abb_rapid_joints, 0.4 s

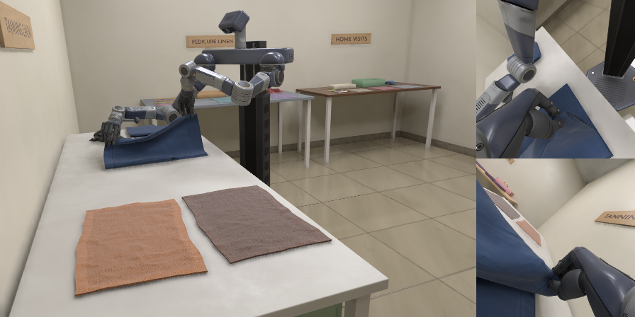R joints 36 51 -22 47 86 -58 -84, 711 -306 902, 56 27 -78, 56 57 60, 0, tips 16 36 125, 22 53 126, 3 50 127, -12 47 122, -27 49 109. L joints -6 82 -68 80 91 -95 -43, 361 -112 982, 18 23 -96, 58 76 30, 0, tips 18 -40 125, 22 -55 126, 9 -54 126, -13 -48 122, -28 -49 109. Torso joints 540. Base. Camera 1853 1027 1301, -83 -48 -28, -50 87 -3
T_ROB_R: MoveAbsJ [35.6,50.6,-22.5,47.0,85.6,-57.8,-83.7], vmax, fine, tool0;
T_ROB_R: g_MoveTo 0.0;
T_ROB_R: Set_thumb [15.5,36.4,124.7];
T_ROB_R: Set_index [21.5,52.8,126.4];
T_ROB_R: Set_middle [2.5,50.0,127.2];
T_ROB_R: Set_ring [-12.5,47.5,122.3];
T_ROB_R: Set_little [-27.2,48.8,108.8];
T_ROB_L: MoveAbsJ [-5.8,81.7,-67.9,79.7,91.1,-95.5,-42.8], vmax, fine, tool0;
T_ROB_L: g_MoveTo 0.0;
T_ROB_L: Set_thumb [17.8,-40.1,124.6];
T_ROB_L: Set_index [21.9,-54.7,126.4];
T_ROB_L: Set_middle [8.9,-54.3,126.3];
T_ROB_L: Set_ring [-12.8,-47.6,121.8];
T_ROB_L: Set_little [-27.5,-49.1,108.7];
Set_torso [539.7];
Set_base [0.0,0.0,0.0];

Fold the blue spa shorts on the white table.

T_ROB_R: MoveAbsJ [36.2,48.7,-19.7,44.6,89.6,-59.1,-90.3], vmax, fine, tool0;
T_ROB_R: Set_thumb [21.5,79.8,99.2];
T_ROB_R: Set_index [18.3,26.7,113.2];
T_ROB_R: Set_middle [5.7,34.6,118.5];
T_ROB_R: Set_ring [-12.4,47.0,122.1];
T_ROB_R: Set_little [-27.0,48.7,108.7];
T_ROB_L: MoveAbsJ [-10.0,80.4,-72.9,79.7,87.8,-91.8,-39.4], vmax, fine, tool0;
T_ROB_L: Set_thumb [21.2,-82.3,99.5];
T_ROB_L: Set_index [18.7,-29.2,113.8];
T_ROB_L: Set_middle [5.2,-39.1,118.0];
T_ROB_L: Set_ring [-12.4,-46.5,121.9];
Set_torso [538.4];
Set_base [-0.1,0.0,0.0];
